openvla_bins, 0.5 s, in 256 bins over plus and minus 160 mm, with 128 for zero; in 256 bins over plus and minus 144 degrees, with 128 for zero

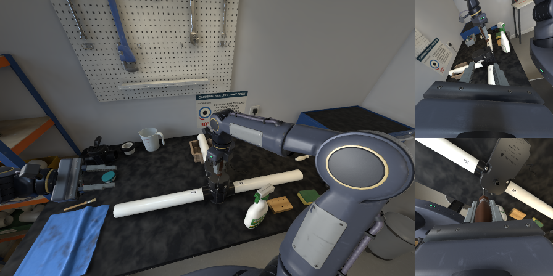R 50 124 593, -1 79 61, 69 -43 58, 27. L -301 121 452, 89 3 46, 17 90 -39, 42. Base. Camera 744, 0 -80 -61

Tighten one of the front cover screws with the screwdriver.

128 127 127 128 86 96 0 128 128 128 128 128 128 98 128 128 128
